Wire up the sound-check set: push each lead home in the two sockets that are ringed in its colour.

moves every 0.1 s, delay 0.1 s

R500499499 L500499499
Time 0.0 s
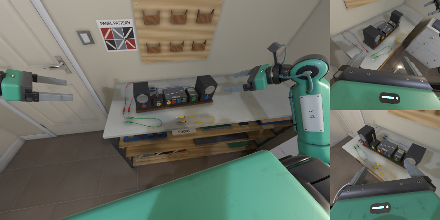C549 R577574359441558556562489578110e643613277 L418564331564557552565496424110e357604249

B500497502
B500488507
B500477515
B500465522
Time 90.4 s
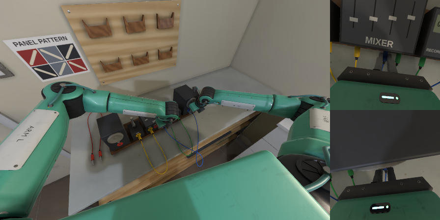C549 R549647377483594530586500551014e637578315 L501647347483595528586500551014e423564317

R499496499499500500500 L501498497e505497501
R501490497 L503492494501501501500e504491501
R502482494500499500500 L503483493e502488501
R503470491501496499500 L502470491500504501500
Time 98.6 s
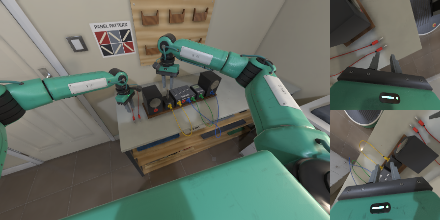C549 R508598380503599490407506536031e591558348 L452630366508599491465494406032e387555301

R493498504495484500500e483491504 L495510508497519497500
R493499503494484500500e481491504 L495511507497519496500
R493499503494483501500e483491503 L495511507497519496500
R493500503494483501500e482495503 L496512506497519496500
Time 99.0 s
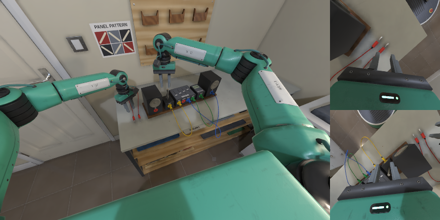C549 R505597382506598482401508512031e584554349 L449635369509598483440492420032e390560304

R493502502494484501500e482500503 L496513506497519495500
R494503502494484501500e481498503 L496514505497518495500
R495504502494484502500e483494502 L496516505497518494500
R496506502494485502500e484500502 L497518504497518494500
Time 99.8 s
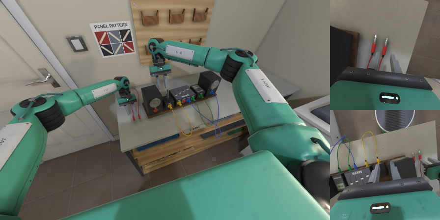C549 R501603385512594469406501466031e572553351 L447651373513594468408499462032e402574308

R500503498 L500504499500503499500
hold
R500499499500500500500
hold
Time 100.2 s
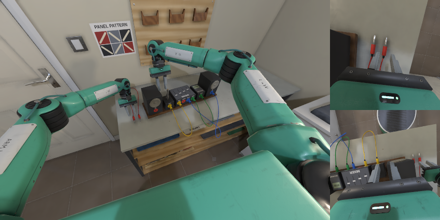C549 R501604385512594468407500464031e572554351 L447652374513594468407500464032e403575309

hold
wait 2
R501499499
L500499498
hold
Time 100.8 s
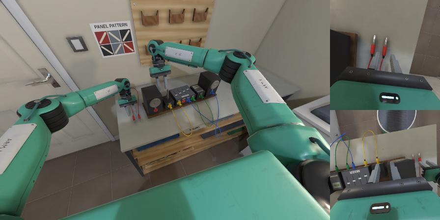C549 R501604385512594468407500464031e572554351 L447652374513594468407500464032e403575309

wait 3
L501501498
L502503498
L502504497
L501504497
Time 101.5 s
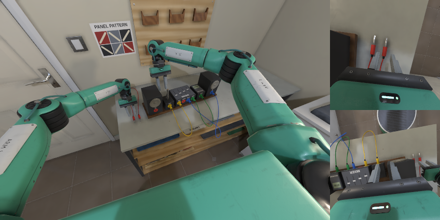C549 R501604385512594468407500464031e572554351 L448653373513594468407500464032e403576309

L501504497
L501504497500499500500
L501504497
L501504497
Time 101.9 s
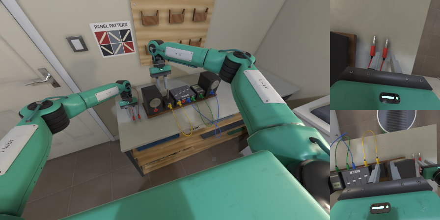C549 R501604385512594468407500464031e572554351 L448655373513594468407500464032e403577308

L501504497
L501504497
L500504497
L500504497
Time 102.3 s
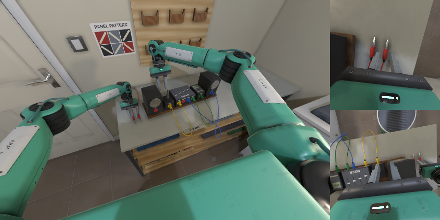C549 R501604385512594468407500464031e572554351 L448657372513594468407500463032e403578308

L500504497
L500504498
L500503499
L500502499
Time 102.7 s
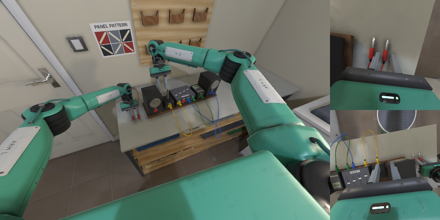C549 R501604385512594468407500464031e572554351 L448659371513594468407500463032e403579308

L500502498
L500503498
L500499499
hold
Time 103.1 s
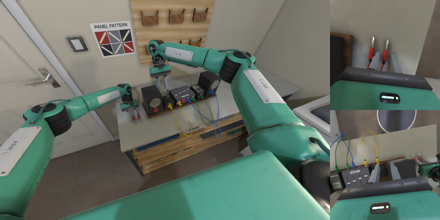C549 R501604385512594468407500464031e572554351 L448660372513594468407500463032e404580308

hold
L500499498
hold
hold
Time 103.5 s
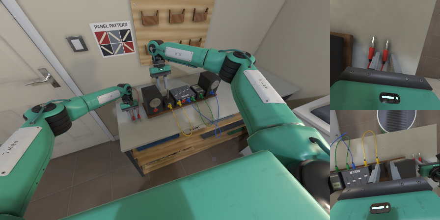C549 R501604385512594468407500464031e572554351 L449660371513594468407500463032e404579308

hold
L500498499500500500468
hold
hold
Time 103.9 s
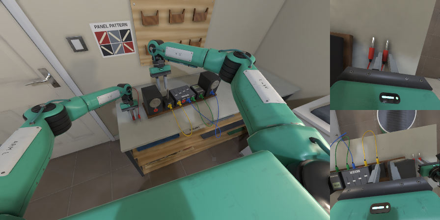C549 R501604385512594468407500464031e572554351 L449660371513594468407500463014e403579308

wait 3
R492500497 L499495498501499500500
R482502496500499500500 L498491497501496501500
R467505493500498500500 L494486495501492501500
R456507491500498500500 L489483492500489500500
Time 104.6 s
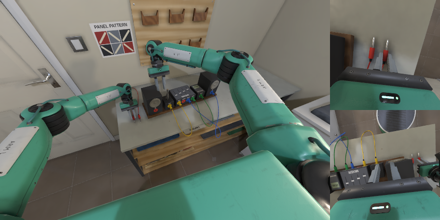C549 R496605384513594468407500463031e565555352 L448658371513594469408500460014e400577307

R448508490500498500500 L481484488500486499500
R446509489501497500500 L476487484500484500500
R446513489501497500500 L472491481500483500500
R450518490500498500500 L470493479500483500500
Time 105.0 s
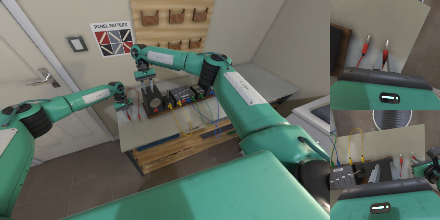C549 R475609381514594469409500459031e544558350 L440652366519594473419500441014e386574299

R456527491500498500500 L469496479500484499500
R463536492 L471498480499486499500
R475544494501498501500 L478499485499489499500
R485549496 L486498490500493500500
